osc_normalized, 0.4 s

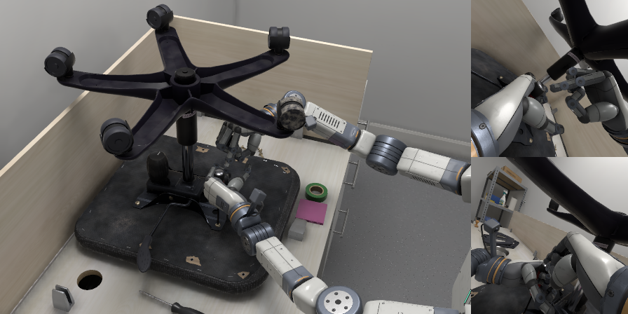R 635 -104 254, 24 68 -70, 55 49 67, 0, tips 21 44 80, 18 48 125, 6 44 74, -10 40 66, -22 39 60. L 654 -153 211, 17 -98 5, -98 -17 -9, 30, tips 15 4 124, 20 -42 65, 5 -40 65, -10 -38 104, -22 -43 97. Camera 344 779 1033, 23 -74 -63, -95 -32 3

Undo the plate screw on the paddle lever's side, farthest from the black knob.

[0.000, 0.000, 0.000, 0.000, 0.000, 0.000, 1.00, 0.000, 0.000, 0.000, 0.000, 0.000, 0.000, 0.000, 0.000, 0.000, 0.000, 0.000, 0.000, 0.000, 0.000, 0.000, 0.066, 0.014, -0.002, 0.001, 0.001, 0.257, 0.44, 0.001, -0.026, 0.001, 0.009, 0.009, -0.008, 0.006, 0.015, -0.001, 0.000, -0.008, 0.014, -0.012, -0.027, 0.029]
